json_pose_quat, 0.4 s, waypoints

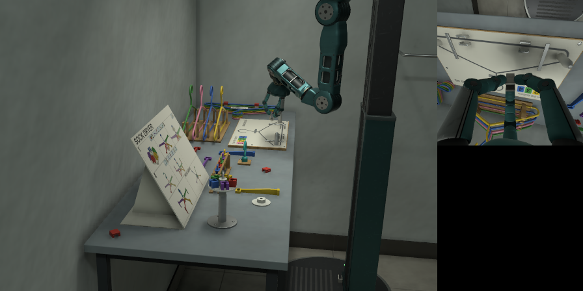R 296 -215 964, 18 -16 -97, 43 90 -7, 17, tips 0 -17 152, 15 9 151, -15 9 152. Base. Camera 158 2056 1528, 16 -94 -30, -99 -17 1
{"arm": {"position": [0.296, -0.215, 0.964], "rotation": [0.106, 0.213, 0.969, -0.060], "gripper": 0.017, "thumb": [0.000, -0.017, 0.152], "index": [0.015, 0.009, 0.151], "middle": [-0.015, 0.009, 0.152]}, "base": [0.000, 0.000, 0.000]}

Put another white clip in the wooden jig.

{"arm": {"position": [0.264, -0.326, 0.937], "rotation": [0.026, 0.256, 0.966, -0.029], "gripper": 0.003, "thumb": [0.000, -0.010, 0.148], "index": [0.006, 0.002, 0.146], "middle": [-0.006, 0.003, 0.147]}}
